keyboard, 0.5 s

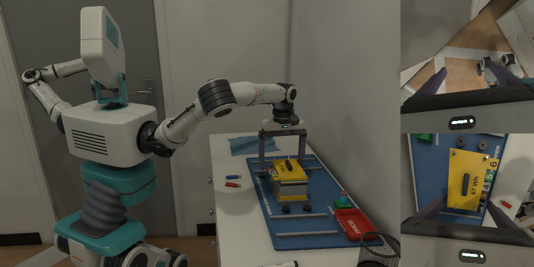R 253 525 995, 0 100 0, -100 0 -2, 122. L -487 453 1522, 0 100 0, 86 0 -52, 128. Base. Camera 610, -2 37 93, 100 6 0

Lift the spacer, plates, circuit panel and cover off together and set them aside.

R> x24
